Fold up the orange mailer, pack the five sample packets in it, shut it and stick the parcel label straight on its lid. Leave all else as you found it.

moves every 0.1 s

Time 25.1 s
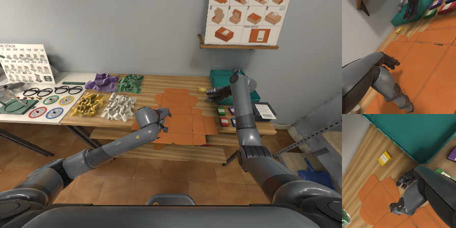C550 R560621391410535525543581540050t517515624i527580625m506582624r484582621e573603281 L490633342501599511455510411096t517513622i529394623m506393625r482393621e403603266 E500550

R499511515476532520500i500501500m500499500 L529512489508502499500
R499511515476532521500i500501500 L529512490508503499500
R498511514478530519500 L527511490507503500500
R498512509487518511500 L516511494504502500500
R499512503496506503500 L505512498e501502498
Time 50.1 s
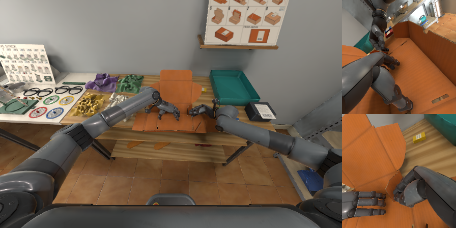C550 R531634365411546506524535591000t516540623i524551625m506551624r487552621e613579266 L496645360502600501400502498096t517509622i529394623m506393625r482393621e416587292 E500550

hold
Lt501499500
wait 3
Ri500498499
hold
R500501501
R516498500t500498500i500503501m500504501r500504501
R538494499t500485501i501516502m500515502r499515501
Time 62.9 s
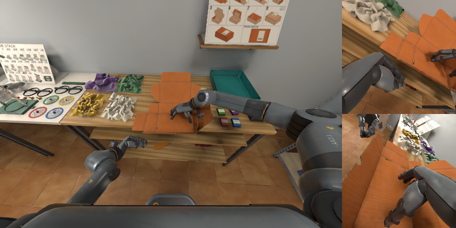C550 R514639354500600500406500533096t517487622i529606623m506607624r482607621e598567291 L463641315587545520537465414000t517459623i524449625m506449624r487448621e403603198 E500550

Lt501490497i500506498m500503499
R500499500 Lt501498500i500502499m500500499
Lt500499499m500500499
Lt500499499i500502499m500500499
Lt500498499m500501500
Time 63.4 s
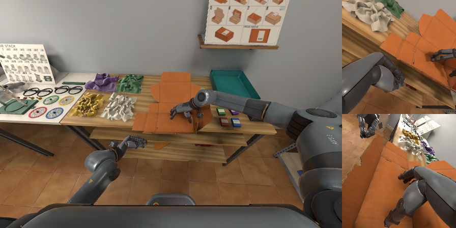C550 R514639354500600500406500533096t517487622i529606623m506607624r482607621e598567291 L463641315587545520537465414000t516460623i524448625m506449624r487448621e403603198 E500550

hold
hold
hold
hold
hold
hold
Lt501497499i500503499
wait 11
R500506500 L500501503500497500500
R500511500 L500502507500495500500
R500513501 L500503508499494500500
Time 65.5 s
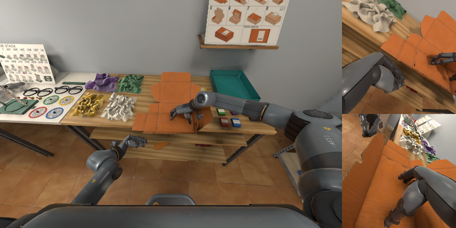C550 R514642354500600500406500533096t517487622i529606623m506607624r482607621e597568291 L463641317586546524542465416000t517460623i524448625m506450624r487448621e406605198 E500550

R500513501 L500503508500494500500
R499514500 L500503507500494500500
R500514500 L500502507500494500500
R501514500 L500502505
hold
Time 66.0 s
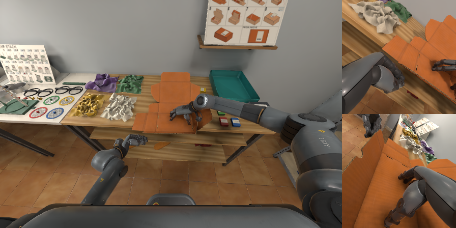C550 R513645356498600502406497533096t517487621i529606623m506606623r482607621e596572292 L463642321583546531549466420000t517460623i524448625m506450624r487448621e415610198 E500550

Rm500502502 Li500502499
hold
R501513499t501501501m500503502 L499501502
Rt501502501m500504502
Li500503499
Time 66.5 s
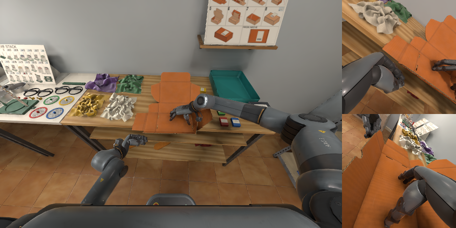C550 R513644356497600503406496533096t517486622i529606623m506605625r482607621e596572291 L463642321583546531549466420000t517459623i524448625m506450624r487448621e415610198 E500550

Rm500505501
L499498511
Rm500506500 L499494526500502500500
R501513500 L499491536499504500500
Rm500506500 L498489539499507500500
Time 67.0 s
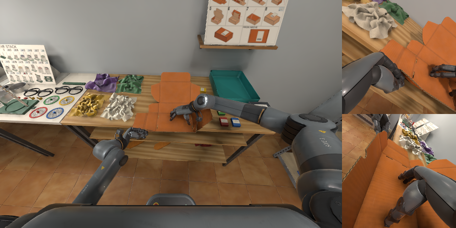C550 R513644356497600503406496533096t517487622i529606623m506605625r482607621e596572291 L463639331585546527545465418000t517460623i524449625m506450624r487448621e411613208 E500550

Rm500507500 L501491538500509500500
L507495538500509500500
L516496534500510500500
L525495526500512501500t500497499i500501500
Rm500508500 L530494514502516506500
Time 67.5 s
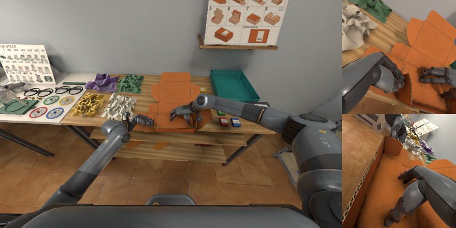C550 R513644356497600502406496533096t517487622i529606623m506606625r482607621e597572291 L472635346588547509527467410000t516460623i524448625m506450624r487448621e403613233 E500550

L531492503507523513500
L531493494512530519500
Rt500501500m500508500 L529497489515534522500i500503499
L520501490512528517500e486481530
L509502497505513508500e493489515
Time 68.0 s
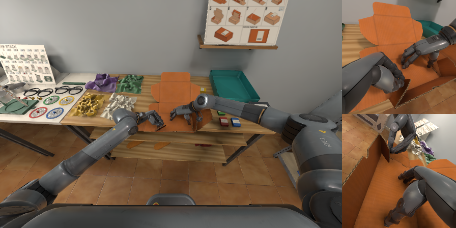C550 R513644356497600502406496533096t517487622i529606623m506607625r482607621e596572291 L485634341565574482485489402000t516459623i524448625m506450624r487448621e395604252 E500550

Rm500508499 L495502505497495496500
L482501512489478485500
L468502513486471481500
Rm500504500 L454503510488473482500
Rm500501501 L454506498492480485500
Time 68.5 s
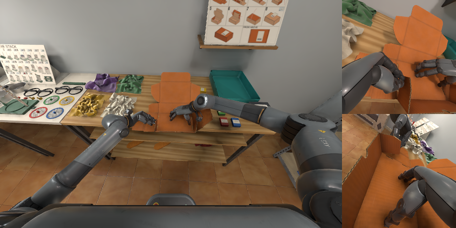C550 R513645356498600502406497534096t517486621i529606623m506612624r482607621e596572291 L470634345586552500518471406000t516459623i524448625m506450624r487448621e397607241 E500550

Rt500503501 L467510482495486490500
Rt500504501m500500501 L484514467498490494500
Rm500499501 L497516455500494496500
Rt500505501m500498501 L508517453501496497500
Rt500506501m500497501 L518518458501498499500
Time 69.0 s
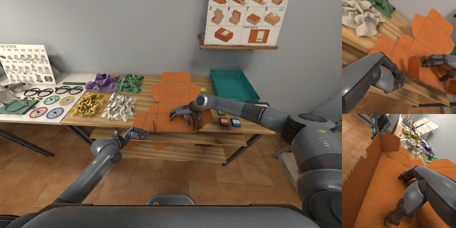C550 R513645356498600502406497534096t517487621i529606623m506612624r482607621e596572292 L467641324589543513528467410000t516459623i524448625m506450624r487448621e399607213 E500550

Rt500506501m500496501 L529516471501499499500
Rm500495502 L539512487
Rm500494502 L538505501
Rt500504501m500493503 L528496511
Rm500492503 L515487516
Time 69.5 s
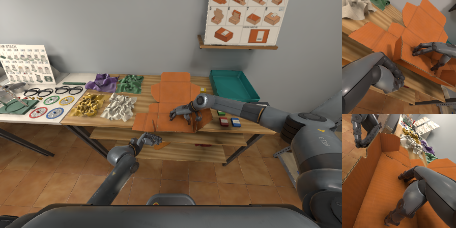C550 R513645356498600502406498534096t517488622i529606623m506612623r482607621e596571292 L483643320590542514529468410000t516460623i524448625m506450624r487448621e415614207 E500550

Rm500491503 L505481517
L493488510
Rm500491502 L479505497
Rm500490502 L466510493
L456502501
